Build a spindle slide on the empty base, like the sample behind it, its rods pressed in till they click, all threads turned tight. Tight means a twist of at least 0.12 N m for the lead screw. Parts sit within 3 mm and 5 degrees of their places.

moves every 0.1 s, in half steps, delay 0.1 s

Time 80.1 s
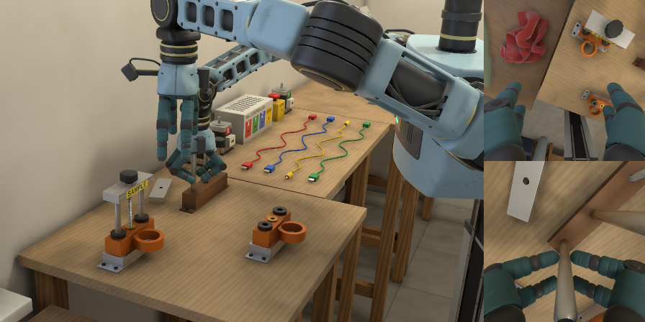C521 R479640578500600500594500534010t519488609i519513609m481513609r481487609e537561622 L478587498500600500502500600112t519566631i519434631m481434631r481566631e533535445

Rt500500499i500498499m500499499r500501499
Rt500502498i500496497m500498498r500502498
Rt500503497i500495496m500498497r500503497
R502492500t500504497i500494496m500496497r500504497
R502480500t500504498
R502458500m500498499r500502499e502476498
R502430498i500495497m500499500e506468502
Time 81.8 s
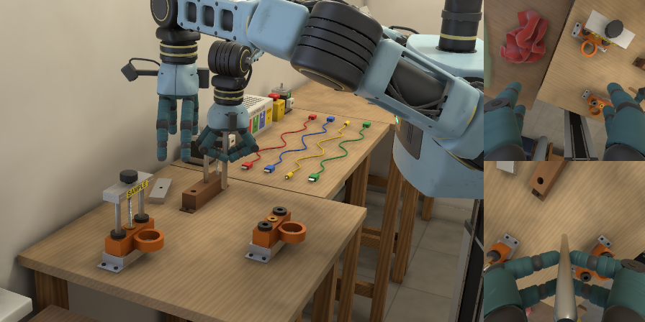C521 R500617550500600501598500521008t519489609i519512609m481508606r481493606e536547616 L478587498500600500502500600112t519566631i519434631m481434631r481566631e533535445

R585480392500516500500e477470431
R583480392498516498500
R576492403498514498500
R561514422498512498500
R543532447
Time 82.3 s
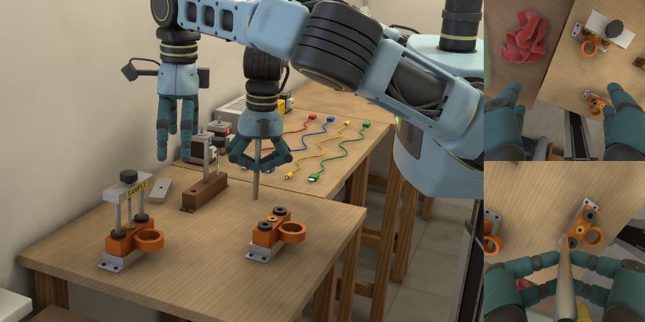C521 R515615530500600501599500511008t519489609i519512609m481508606r481493606e532542603 L478587498500600500502500600112t519566631i519434631m481434631r481566631e533535445

R524540470
R513534487
R506520498
hold
hold
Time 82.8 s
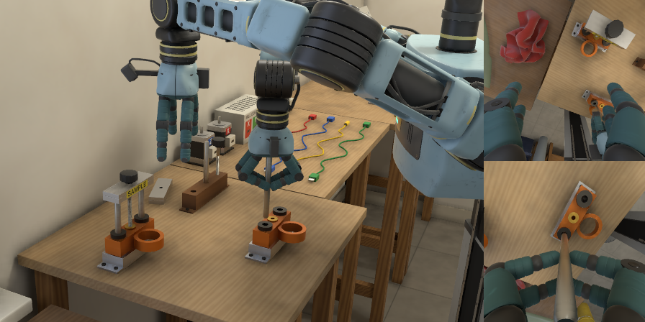C521 R518621526501600500600499509008t519489609i519512609m481508606r481493606e530545599 L478587498500600500502500600112t519566631i519434631m481434631r481566631e533535445

hold
R502506500
R500514500
R500520500
R500520500
R502518500
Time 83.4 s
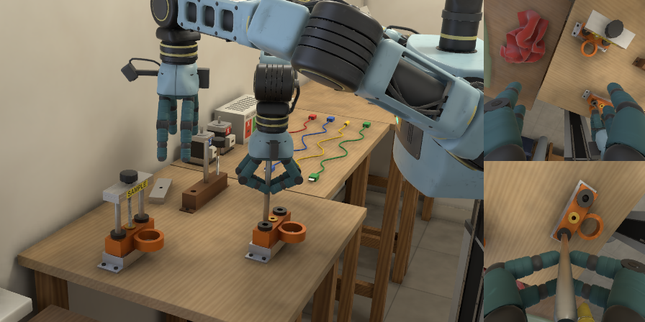C521 R518623526501600500600499509008t519489609i519512609m481508606r481493606e529546598 L478587498500600500502500600112t519566631i519434631m481434631r481566631e533535445

R502516500
hold
R502506500
hold
hold
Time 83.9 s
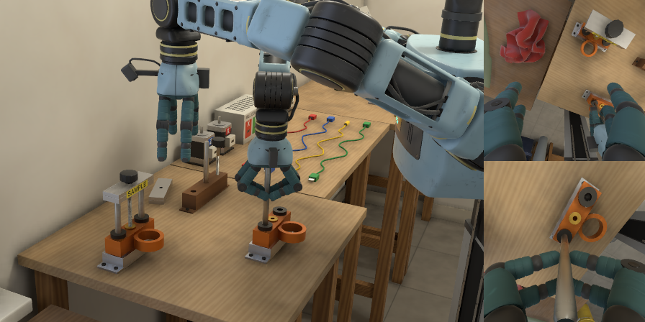C521 R518626526501600500600499509008t519489609i519512609m481508606r481493606e529547598 L478587498500600500502500600112t519566631i519434631m481434631r481566631e533535445

hold
R502506502498502500500
R502514504
R502530504496500500500
R502540504498500500500
R502540502
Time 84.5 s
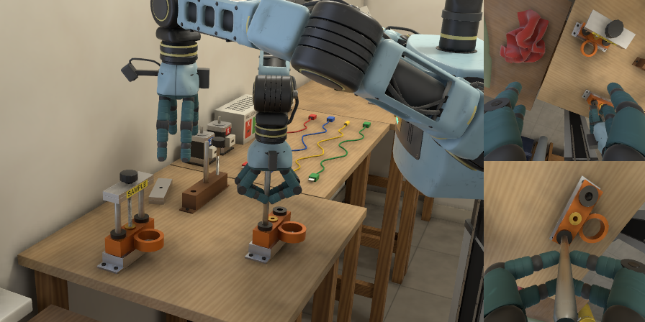C521 R518629526501600499600500508008t519489609i519512609m481508606r481493606e529549598 L478587498500600500502500600112t519566631i519434631m481434631r481566631e533535445

R502532502
R502524500
R502520500
R502522502
R502522502
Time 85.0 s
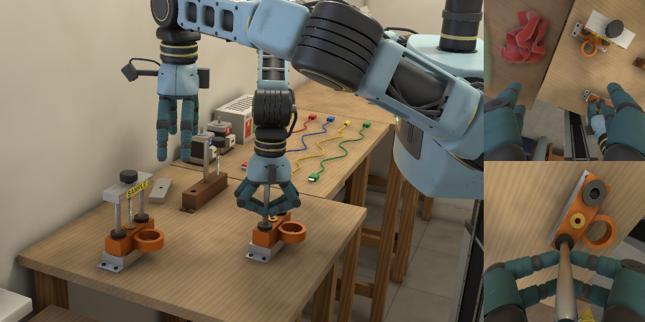C521 R518635526501600499600499508008t519489609i519512609m481508606r481493606e528552597 L478587498500600500502500600112t519566631i519434631m481434631r481566631e533535445

hold
hold
R504502500
hold
hold
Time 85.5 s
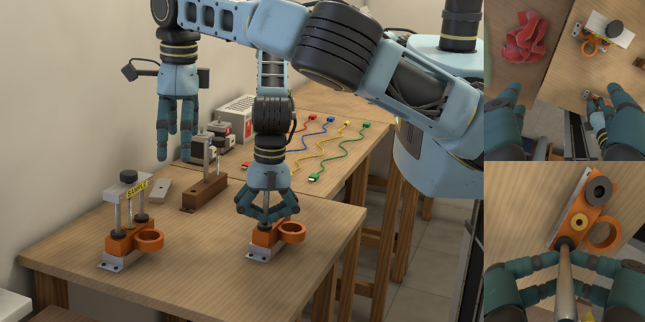C521 R518638526501600498600500508008t519489609i519512609m481508606r481493606e527553597 L478587498500600500502500600112t519566631i519434631m481434631r481566631e533535445

hold
R502506502
R502514502
R502522502
R502526502
R502528502
